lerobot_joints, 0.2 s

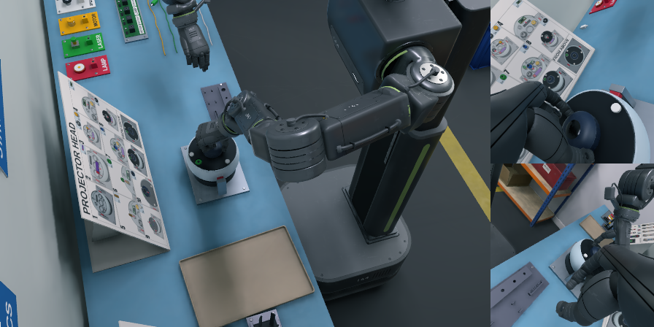R joints 95 65 -109 107 124 -60 -74, 429 -220 168, 0 0 -100, -18 98 0, 9, tips 12 24 104, 12 55 106, 5 37 62, -8 34 55, -18 33 50. L joints 102 21 -128 116 39 -50 97, 462 7 107, -1 1 -100, -90 43 1, 30, tips 12 -10 105, 12 -68 105, 5 -38 53, -8 -34 48, -18 -35 43. Torso joints 754. Base. Camera 598 774 1202, -15 -53 -83, -96 28 0
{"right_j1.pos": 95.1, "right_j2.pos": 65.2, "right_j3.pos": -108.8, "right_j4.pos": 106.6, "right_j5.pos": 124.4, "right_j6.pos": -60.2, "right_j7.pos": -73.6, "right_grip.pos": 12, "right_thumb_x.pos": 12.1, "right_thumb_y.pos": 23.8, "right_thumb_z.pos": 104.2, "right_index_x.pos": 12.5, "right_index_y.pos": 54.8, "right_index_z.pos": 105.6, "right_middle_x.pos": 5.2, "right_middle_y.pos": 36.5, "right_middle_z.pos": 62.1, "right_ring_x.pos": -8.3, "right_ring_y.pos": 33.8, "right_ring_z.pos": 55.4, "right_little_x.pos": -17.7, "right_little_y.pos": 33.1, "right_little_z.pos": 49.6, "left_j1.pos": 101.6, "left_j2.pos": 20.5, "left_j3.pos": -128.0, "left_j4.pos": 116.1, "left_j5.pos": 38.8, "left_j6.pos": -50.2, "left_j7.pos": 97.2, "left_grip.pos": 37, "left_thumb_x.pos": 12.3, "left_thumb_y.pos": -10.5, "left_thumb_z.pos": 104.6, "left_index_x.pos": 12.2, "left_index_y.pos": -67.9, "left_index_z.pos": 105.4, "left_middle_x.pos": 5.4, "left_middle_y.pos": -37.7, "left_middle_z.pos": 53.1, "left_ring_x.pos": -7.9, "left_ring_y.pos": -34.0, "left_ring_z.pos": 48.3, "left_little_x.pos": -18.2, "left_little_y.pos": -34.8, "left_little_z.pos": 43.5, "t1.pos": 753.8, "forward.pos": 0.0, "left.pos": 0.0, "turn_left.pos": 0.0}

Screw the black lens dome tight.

{"right_j1.pos": 94.9, "right_j2.pos": 65.2, "right_j3.pos": -108.9, "right_j4.pos": 106.6, "right_j5.pos": 124.3, "right_j6.pos": -60.0, "right_j7.pos": -73.7, "right_grip.pos": 11, "right_thumb_x.pos": 12.1, "right_thumb_y.pos": 23.9, "right_thumb_z.pos": 104.2, "right_index_x.pos": 12.1, "right_index_y.pos": 55.3, "right_index_z.pos": 105.5, "right_middle_x.pos": 5.1, "right_middle_y.pos": 36.5, "right_middle_z.pos": 62.2, "right_ring_x.pos": -8.4, "right_ring_y.pos": 34.1, "right_ring_z.pos": 54.8, "right_little_x.pos": -18.0, "right_little_y.pos": 33.5, "right_little_z.pos": 49.3, "left_j1.pos": 105.5, "left_j2.pos": 23.1, "left_j3.pos": -134.4, "left_j4.pos": 110.8, "left_j5.pos": 48.1, "left_j6.pos": -20.8, "left_j7.pos": 61.3, "left_grip.pos": 19, "left_thumb_x.pos": 12.3, "left_thumb_y.pos": -9.5, "left_thumb_z.pos": 104.6, "left_index_x.pos": 12.2, "left_index_y.pos": -68.9, "left_index_z.pos": 105.4, "left_middle_x.pos": 5.4, "left_middle_y.pos": -37.1, "left_middle_z.pos": 54.9, "left_ring_x.pos": -7.9, "left_ring_y.pos": -33.0, "left_ring_z.pos": 49.3, "left_little_x.pos": -17.9, "left_little_y.pos": -34.2, "left_little_z.pos": 43.7, "t1.pos": 755.5, "forward.pos": -0.1, "left.pos": -0.1, "turn_left.pos": 0.0}
